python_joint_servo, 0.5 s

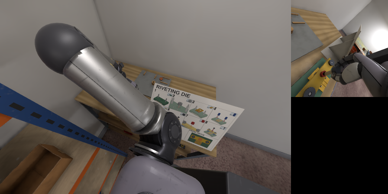R joints 135 -1 -41 109 6 -66 137, 295 -378 170, 1 0 -100, -100 0 -1, 17, tips 13 25 104, 20 54 105, 5 54 105, -9 36 47. Torso joints 838. Base. Head -67 55. Camera 79 -68 650, 22 -52 -82, -92 -39 0
arm.servo_j([2.362, -0.011, -0.719, 1.897, 0.110, -1.145, 2.384])
arm.gripper.move(0.017)
arm.move_thumb(0.013, 0.025, 0.104)
arm.move_index(0.020, 0.054, 0.105)
arm.move_middle(0.005, 0.054, 0.105)
arm.move_ring(-0.009, 0.036, 0.047)
torso.move(0.838)
base.move(0.000, 0.000, 0.000)
head.move(-1.173, 0.965)

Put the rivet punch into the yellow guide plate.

arm.servo_j([2.329, -0.016, -0.708, 1.901, 0.117, -1.106, 2.399])
arm.gripper.move(0.002)
arm.move_thumb(0.014, 0.040, 0.099)
arm.move_index(0.019, 0.046, 0.103)
arm.move_middle(0.005, 0.047, 0.101)
